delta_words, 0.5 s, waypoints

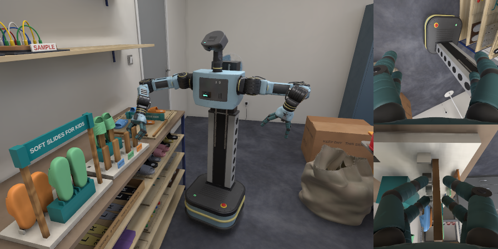R -300 517 1132, -16 78 -60, 96 -2 -29, 20, tips 18 -18 131, 19 18 131, -19 18 131, -19 -18 131. L 462 456 1080, -25 92 30, -84 -36 40, 112, tips 19 66 131, 19 -66 131, -19 -66 131, -19 66 131. Base. Camera 594, -1 37 93, 100 2 0

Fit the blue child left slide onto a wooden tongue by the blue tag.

R right 11 up 64 away 53 tipaway 2 ccw 2 tipleft 1 open 42t500476500i500524500m500524500r500476500 L right 0 tipaway 0 B500500500
